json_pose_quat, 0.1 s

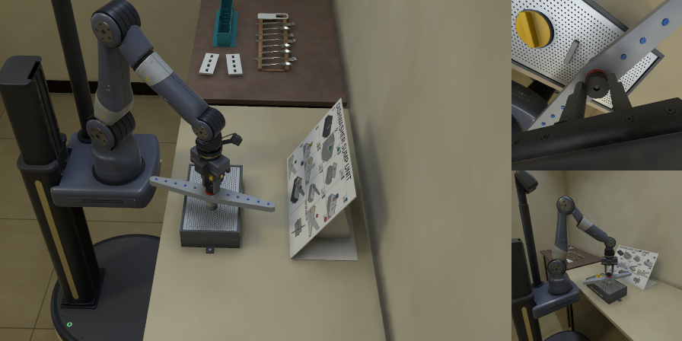R 363 -154 156, 0 0 -100, 75 -66 0, 33. Base. Camera 482 -1328 1332, 0 73 -69, 100 1 2
{"arm": {"position": [0.363, -0.154, 0.156], "rotation": [0.001, -0.910, -0.414, 0.001], "gripper": 0.033}, "base": [0.000, 0.000, 0.000]}

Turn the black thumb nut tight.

{"arm": {"rotation": [0.001, -0.983, -0.186, 0.001], "gripper": 0.029}}
